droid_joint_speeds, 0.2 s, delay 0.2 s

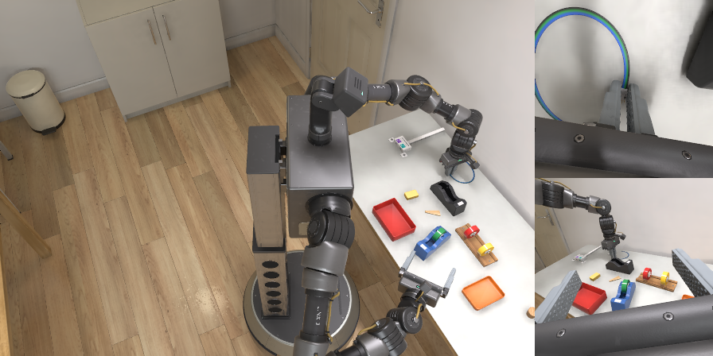R joints -30 59 16 137 -23 16 -129, 377 -260 1107, 53 84 -7, 85 -52 10, 110. L joints 71 23 -95 50 -69 -5 48, 613 297 813, 0 0 -100, -93 -37 0, 9. Torso joints 815. Base. Camera -26 -902 2415, -5 59 -80, 100 2 -5

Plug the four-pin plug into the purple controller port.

[0.00, 0.00, 0.00, 0.00, 0.00, 0.00, 0.00, 0.00, 0.04, 0.43, 0.05, 0.96, 0.07, -0.39, 0.04, 0.96, 0.000, 0.000, 0.000, 0.00]
